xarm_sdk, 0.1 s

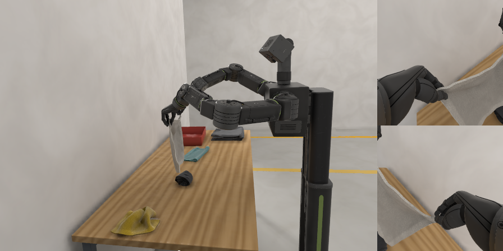R 606 -120 397, 16 6 -98, 97 17 17, 0, tips 12 39 102, 17 48 106, 4 46 104, -11 42 103, -23 43 92. L 604 128 396, 14 -23 -96, -98 12 -17, 0, tips 13 -32 106, 17 -44 106, 3 -43 107, -11 -39 102, -23 -40 92. Base. Camera 246 1397 676, 20 -96 -22, -98 -19 -6
right.set_servo_cartesian([606.5, -119.6, 396.8, 170.2, -2.0, 100.3])
right.set_gripper_position(0)
right.move_thumb(12.5, 38.5, 102.4)
right.move_index(17.5, 48.5, 105.6)
right.move_middle(3.6, 46.2, 104.1)
right.move_ring(-10.6, 42.4, 102.5)
right.move_little(-23.3, 43.4, 91.9)
left.set_servo_cartesian([603.8, 128.5, 396.3, -170.0, -12.0, -99.3])
left.set_gripper_position(0)
left.move_thumb(12.8, -31.8, 105.8)
left.move_index(16.8, -44.0, 106.0)
left.move_middle(3.0, -42.9, 106.6)
left.move_ring(-10.9, -38.6, 102.4)
left.move_little(-23.4, -40.1, 91.9)
base.move(0.0, 0.0, 0.0)

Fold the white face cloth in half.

right.set_servo_cartesian([605.7, -121.3, 397.2, 170.1, -2.1, 100.3])
right.move_thumb(14.4, 47.5, 98.5)
right.move_index(16.7, 38.6, 101.6)
right.move_middle(3.1, 44.7, 103.7)
right.move_ring(-10.6, 43.0, 102.5)
right.move_little(-23.2, 44.2, 91.9)
left.set_servo_cartesian([603.0, 126.8, 396.9, -169.9, -11.8, -99.3])
left.set_gripper_position(5)
left.move_thumb(14.1, -52.5, 98.0)
left.move_index(16.4, -33.0, 102.1)
left.move_middle(4.1, -36.0, 103.1)
left.move_ring(-10.9, -39.3, 102.4)
left.move_little(-23.4, -40.2, 91.9)
base.move(-25.9, -54.2, 0.1)
